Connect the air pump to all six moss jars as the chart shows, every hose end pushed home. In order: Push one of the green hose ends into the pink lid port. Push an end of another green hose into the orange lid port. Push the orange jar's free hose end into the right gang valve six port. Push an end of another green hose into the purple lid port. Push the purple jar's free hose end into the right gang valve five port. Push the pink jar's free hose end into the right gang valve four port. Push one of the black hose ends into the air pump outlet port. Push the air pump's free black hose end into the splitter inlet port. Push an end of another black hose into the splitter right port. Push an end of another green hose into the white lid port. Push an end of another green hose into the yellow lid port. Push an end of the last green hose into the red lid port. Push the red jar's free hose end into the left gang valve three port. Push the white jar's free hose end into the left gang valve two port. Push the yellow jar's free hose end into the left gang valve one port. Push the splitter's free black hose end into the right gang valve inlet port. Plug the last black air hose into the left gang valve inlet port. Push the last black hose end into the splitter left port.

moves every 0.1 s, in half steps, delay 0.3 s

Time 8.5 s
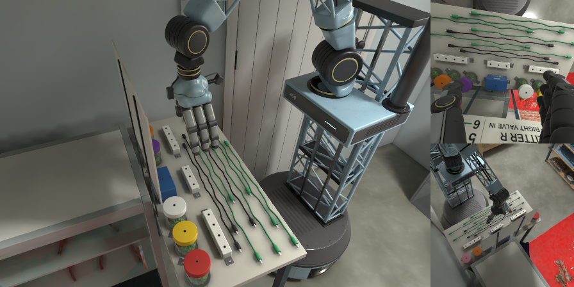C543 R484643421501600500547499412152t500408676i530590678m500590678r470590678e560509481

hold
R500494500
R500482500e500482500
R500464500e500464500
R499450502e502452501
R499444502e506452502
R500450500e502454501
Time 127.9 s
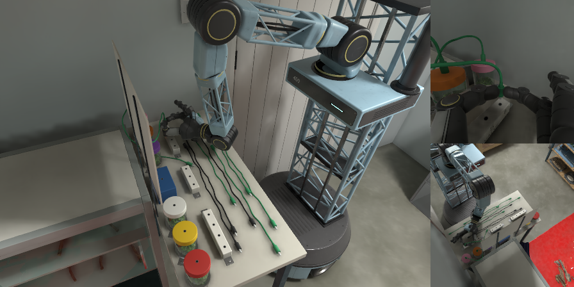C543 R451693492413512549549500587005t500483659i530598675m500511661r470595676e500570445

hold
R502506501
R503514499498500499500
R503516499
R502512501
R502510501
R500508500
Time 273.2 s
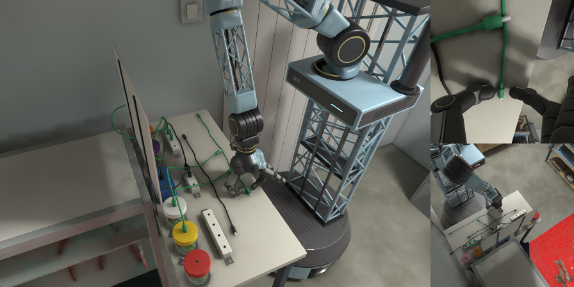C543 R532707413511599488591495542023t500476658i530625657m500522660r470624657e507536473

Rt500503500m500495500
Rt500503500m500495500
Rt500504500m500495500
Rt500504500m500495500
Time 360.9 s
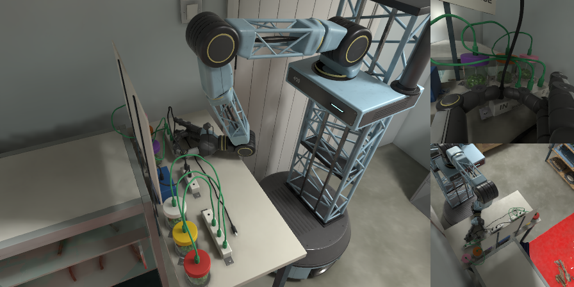C543 R463698464401508508507495600005t500484658i530604673m500512660r470594676e498583440

R544476487497500491500t500499500m500501500
R562468472499502483500t500497500i500507496m500504500r500510495e525440483
R574466455501502477500t500494500i500511493m500508500r500517491e536420474
R580470432503502467500t500491500i500516489m500510499r500517490
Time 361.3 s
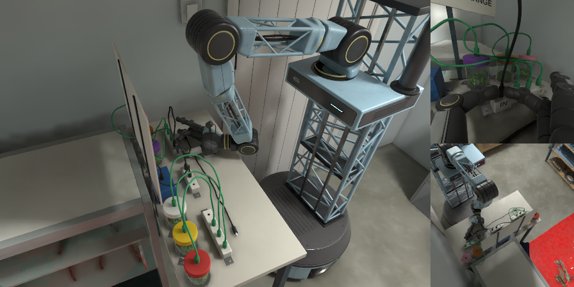C543 R466696464401510508507496600006t500483658i530603674m500513660r470595676e499581440

R577476414504504461500t500489500i500511492m500511500r500516489
R574482400504504457500t500491500i500506495m500509500r500514489
R571486395505504453500i500508493r500511492
R570488393504506451500
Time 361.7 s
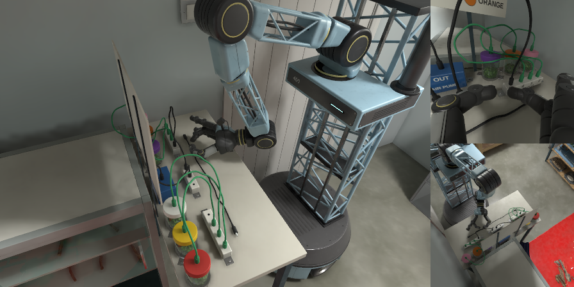C543 R482690453405529509507494600021t500476658i530614666m500521660r470611667e506566436

R568488392504506451500r500503498
R565492389502506450500
R559494387501504448500
R551498386495502446500e524444542
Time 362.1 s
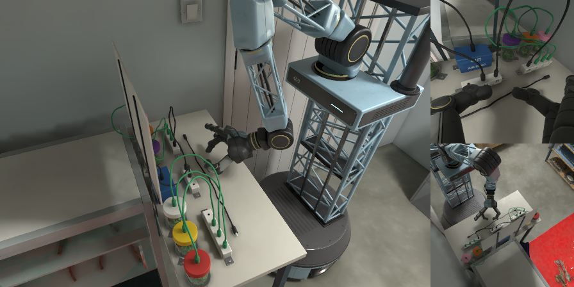C543 R497688432418556514509488599035t500469657i530623658m500528660r470624658e519541435

R543502386492500442500e502464549
R533508389490498442500r500501499e482488549
R524512390487494443500e461512548
R520518397486494447500e440536547
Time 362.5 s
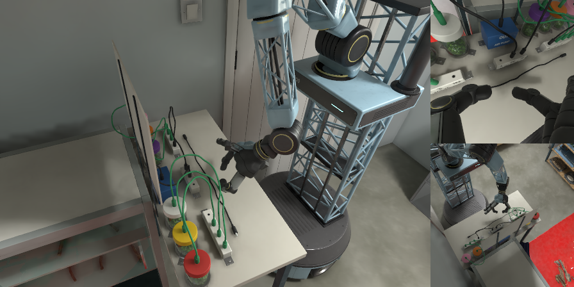C543 R510688409443581515507486599036t500469658i530624657m500528660r470624658e529526439

R514526408487494449500
R512536422491494457500r500502498
R509542436492494466500
R507540454494496475500
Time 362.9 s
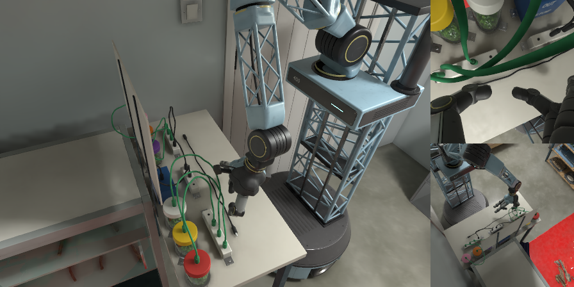C543 R516691388476597508500491600036t500469658i530624657m500528660r470623658e522528447

R504534468494496481500
R501522484
hold
hold
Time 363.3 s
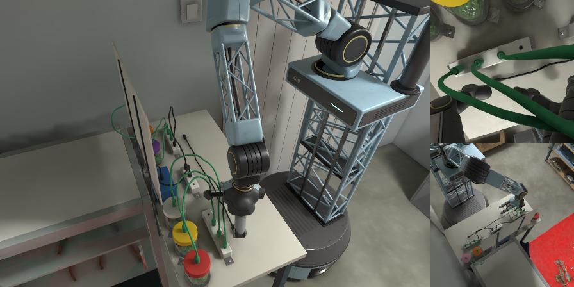C543 R519698376497600504495495600036t500469658i530624657m500528660r470623659e510543450

hold
R498500499
hold
hold
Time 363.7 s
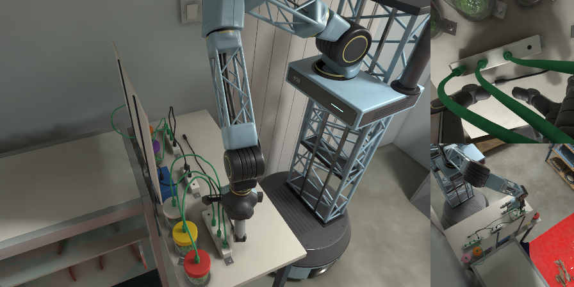C543 R519700374500600503494497600036t500469658i530624657m500528660r470623659e507547451

R500514500500506513500
R501526498502512524500
R504528495504512527500
R502522494502508520500
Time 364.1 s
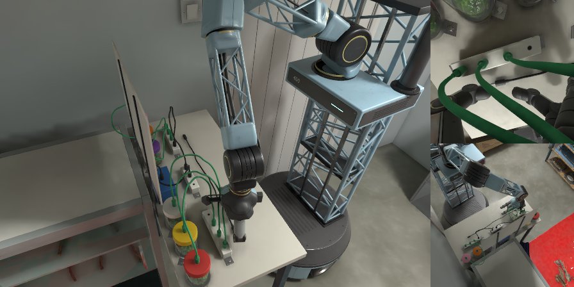C543 R518701374499600503494497600036t500469658i530624657m500528660r470623659e507547451

R498516499500504513500
R499510502
R500504500
R500500500500500500500
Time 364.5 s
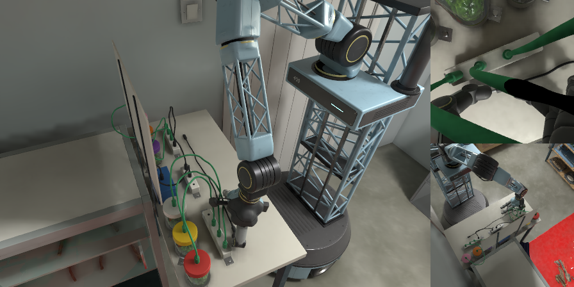C543 R518706373485599505502495600036t500469658i530624657m500528660r470623659e514545439

R500500500
hold
hold
hold
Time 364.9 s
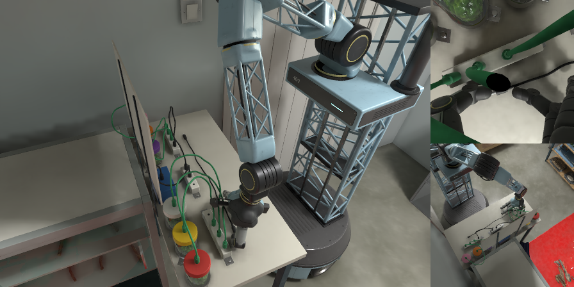C543 R518707374483598505503496600036t500469658i530624657m500528660r470623659e515545436

Rt500504500m500496500r500502498
Rt500505500m500495500
Rt500505500m500495500
Rt500504500m500498500
Rm500501500
Rt500503500
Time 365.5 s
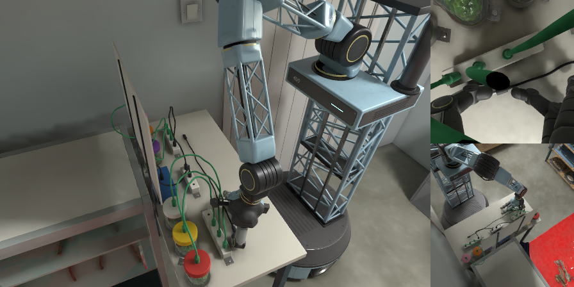C543 R518707373483598505503496600031t500471658i530624657m500526660r470622659e515545436

Rt500503500
Rt500504500
Rt500504500
Rt500499499m500499499
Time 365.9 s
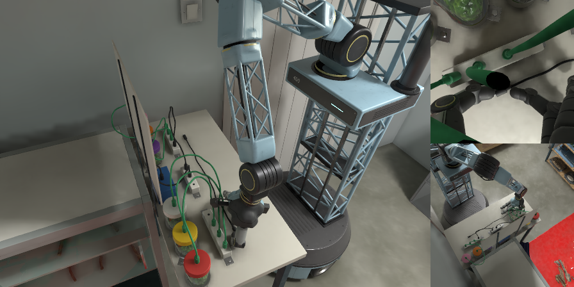C543 R518707373483598505503496600026t500475658i530624657m500525660r470622660e515545436

Rt500504497i500497503m500489495r500501499
Rt500509494i500493506m500480490r500497502
Rt500513493m500476487r500494505
Rt500512494i500492506m500483491r500493506
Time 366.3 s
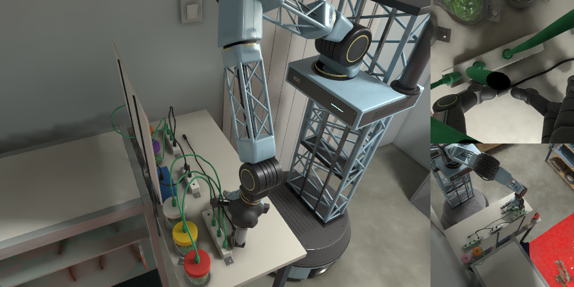C543 R518707373483598505503496600025t500478658i530624657m500526661r470622660e515545436

Rt500510496i500492506m500489496r500494504
Rt500510497i500492506m500489497r500495504
Rt500511496i500492505m500487495r500494504
Rt500512495i500492505m500485493r500493505
